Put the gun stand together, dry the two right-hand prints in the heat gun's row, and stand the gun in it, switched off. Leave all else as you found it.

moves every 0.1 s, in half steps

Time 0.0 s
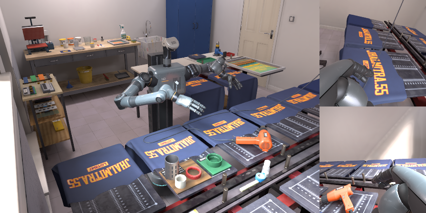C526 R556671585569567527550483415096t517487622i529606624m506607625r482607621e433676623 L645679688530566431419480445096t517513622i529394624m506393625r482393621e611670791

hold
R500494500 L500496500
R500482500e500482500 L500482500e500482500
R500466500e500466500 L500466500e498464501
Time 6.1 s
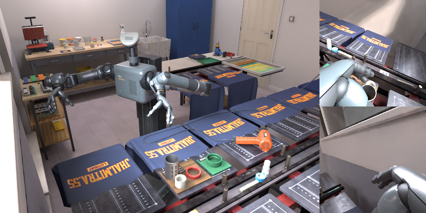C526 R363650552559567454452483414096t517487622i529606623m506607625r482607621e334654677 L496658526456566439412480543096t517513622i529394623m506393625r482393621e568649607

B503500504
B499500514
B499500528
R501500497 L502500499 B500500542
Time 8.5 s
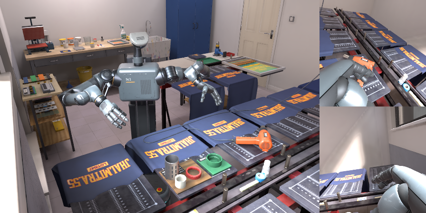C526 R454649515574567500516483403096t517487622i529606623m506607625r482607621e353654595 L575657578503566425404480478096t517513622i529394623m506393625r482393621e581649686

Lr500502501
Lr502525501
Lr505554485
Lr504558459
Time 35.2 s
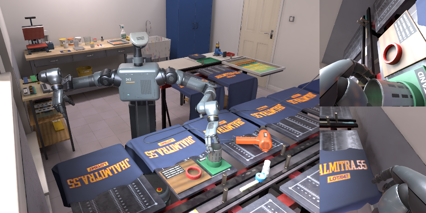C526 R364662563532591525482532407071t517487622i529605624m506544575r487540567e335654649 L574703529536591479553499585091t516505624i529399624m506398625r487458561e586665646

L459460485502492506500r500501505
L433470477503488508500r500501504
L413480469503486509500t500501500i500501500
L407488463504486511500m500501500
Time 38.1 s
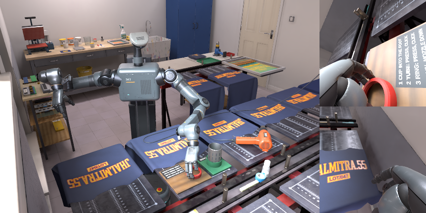C526 R364662563532591525482532407071t517487622i529605624m506544575r487540567e335654649 L542728506524597492534500594082t517503623i528407625m506404625r487460566e568683618

Lt500499500i500499500m500505500
Lm500505500
Lt500482502i499510501m500507500r500500499
Lt501463499i498520500m500515499r500500497
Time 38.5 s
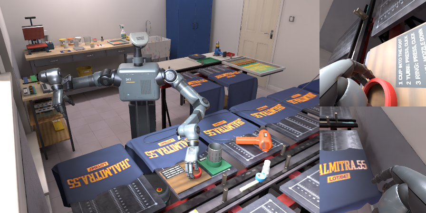C526 R364662563532591525482532407071t517487622i529605624m506544575r487540567e335654649 L542728506524597492534500594079t517503623i528408625m506407625r487460566e568683618

Lt503449493i498526498m500523496
Lr500500497
L500496500m500524496r500500497
L500488500r500500497
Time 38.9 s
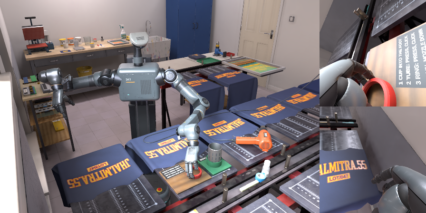C526 R364662563532591525482532407071t517487622i529605624m506544575r487540567e335654649 L542728506524597492534500594076t516500624i528408625m506406625r487460562e568683618

L503470501r500500497
L511450507
L519430512t505452493r500499497
L527418518
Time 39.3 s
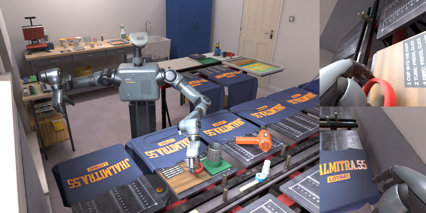C526 R364662563532591525482532407071t517487622i529605624m506544575r487540567e335654649 L544718507524597491534500594076t516500624i528408625m506406625r487459559e571680618

L533412520
L533410522r500499499
L536412525
L540420529
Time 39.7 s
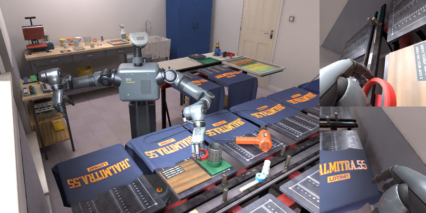C526 R364662563532591525482532407071t517487622i529605624m506544575r487540567e335654649 L550701512524597491534500594076t516500624i528408625m506406625r487458557e578672622

L548440534
L561468540
L570492548
L573506551
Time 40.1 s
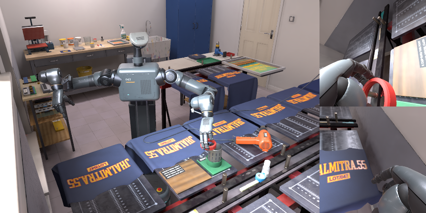C526 R364662563532591525482532407071t517487622i529605624m506544575r487540567e335654649 L561691519524597491534500594076t516500624i528408625m506406625r487458557e584666631

L561510542
L542508530
L522506516
L508502506
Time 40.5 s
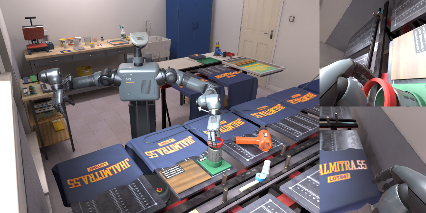C526 R364662563532591525482532407071t517487622i529605624m506544575r487540567e335654649 L573693528524597491534500594076t516500624i528408625m506406625r487458557e586664640

Lt506452493r500499499
L500500500
hold
L500506500
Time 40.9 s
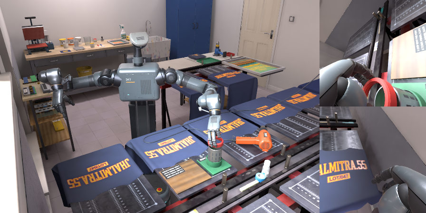C526 R364662563532591525482532407071t517487622i529605624m506544575r487540567e335654649 L573693528524597492534500594076t517500624i528408625m506407624r486457556e586664640

L500516500
L501528502
L503536501501500502500
L503538501
